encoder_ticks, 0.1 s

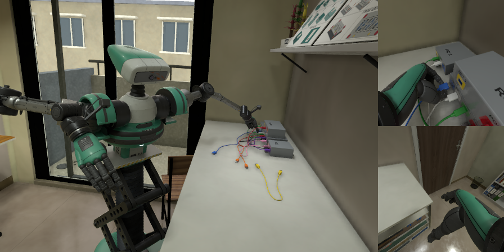R joints 63 117 -43 131 103 -47 53, 416 -336 215, 15 44 -88, 94 -34 -1, 96, tips 15 -12 123, 21 106 124, 4 106 125, -13 107 122, -28 104 102. L joints 48 106 -89 54 -96 25 -71, 179 939 37, 47 30 -83, 55 -84 1, 5, tips 15 -33 124, 15 -62 125, 7 -44 64, -10 -43 57, -21 -42 52. Torso joints 236. Base. Camera 1010 -661 568, -66 69 -29, 71 70 5
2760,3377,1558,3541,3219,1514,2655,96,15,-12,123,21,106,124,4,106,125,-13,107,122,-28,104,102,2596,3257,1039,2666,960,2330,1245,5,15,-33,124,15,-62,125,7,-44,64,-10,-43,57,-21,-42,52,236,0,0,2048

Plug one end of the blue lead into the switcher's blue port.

2760,3377,1558,3541,3219,1514,2655,96,15,-12,123,21,106,124,4,106,125,-13,107,122,-28,104,102,2603,3250,1039,2653,978,2328,1215,0,16,-40,123,16,-55,123,7,-44,64,-10,-43,57,-21,-42,52,236,0,0,2048
